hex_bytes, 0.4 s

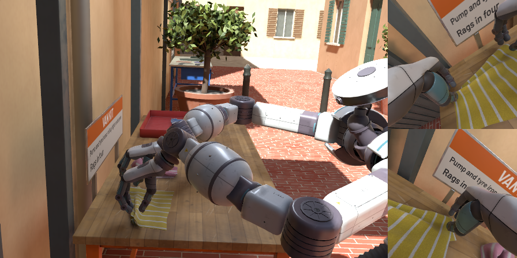R -207 561 1348, -30 95 1, -95 -30 0, 19, tips 22 38 153, 30 78 155, 6 78 154. L -155 551 1113, -7 100 -1, 100 7 -1, 16, tips 22 -40 153, 30 -76 155, 6 -76 155. Base. Camera 1459, 1 26 97, 100 -4 0

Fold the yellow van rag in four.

8037EB6D68FC7F87DFC1F7FD7D680180182B7FF8008288007F57EF7137D37F9800C907FE82F7FE7FC7D18008047CE801800800800
